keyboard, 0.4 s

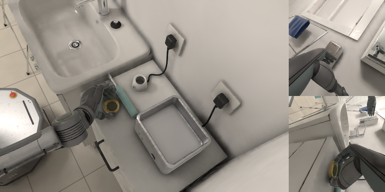R -65 742 357, 61 75 25, -33 -4 94, 53, tips 18 19 148, 25 91 149, 5 89 149, -15 89 145, -33 91 130. L -363 432 989, 99 12 8, 3 37 -93, 114, tips 18 13 147, 25 -124 148, 5 -124 149, -15 -125 145, -33 -123 122. Camera 762, 8 88 47, 100 -9 0

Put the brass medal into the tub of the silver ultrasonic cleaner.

R> a1 r9 x23 thumb 1 24 -5 index -2 -15 -2 middle 0 -7 -2 ring 0 -2 0 little 0 -3 0
